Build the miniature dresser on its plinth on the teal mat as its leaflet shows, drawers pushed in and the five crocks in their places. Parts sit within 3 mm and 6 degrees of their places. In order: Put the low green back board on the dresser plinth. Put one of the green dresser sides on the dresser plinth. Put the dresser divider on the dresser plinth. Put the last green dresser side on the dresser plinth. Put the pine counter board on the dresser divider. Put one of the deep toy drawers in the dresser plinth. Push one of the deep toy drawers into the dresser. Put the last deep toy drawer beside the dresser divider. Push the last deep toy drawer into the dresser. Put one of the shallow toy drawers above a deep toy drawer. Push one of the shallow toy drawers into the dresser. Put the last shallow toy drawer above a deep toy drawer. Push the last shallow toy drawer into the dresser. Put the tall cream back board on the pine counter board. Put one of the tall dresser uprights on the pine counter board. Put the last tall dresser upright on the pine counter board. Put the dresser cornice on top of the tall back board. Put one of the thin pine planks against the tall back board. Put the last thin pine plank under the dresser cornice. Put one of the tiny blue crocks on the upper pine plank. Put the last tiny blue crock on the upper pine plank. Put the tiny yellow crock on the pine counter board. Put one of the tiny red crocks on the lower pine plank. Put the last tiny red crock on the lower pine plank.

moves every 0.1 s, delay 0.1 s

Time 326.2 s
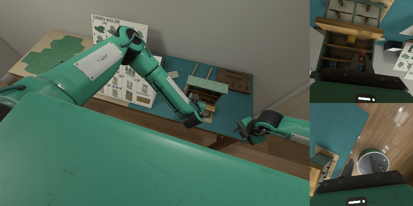C563 R601680296500600500537500407050e653570241 L549665351527552581405500532018e470583347

L503501513
L502501510
L501501505
hold
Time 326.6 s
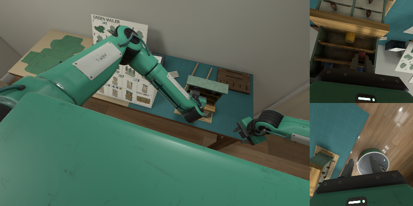C563 R601680296500600500537500407050e652570241 L551666355527552581405500532018e469583347

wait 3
L498500499
L498501499
L499502500
L499501500
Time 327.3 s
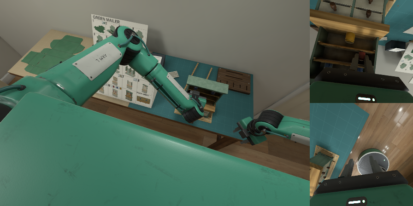C563 R601680296500600500537500407050e653570241 L551666355527552581405500532018e469584347

L498499499
hold
hold
hold
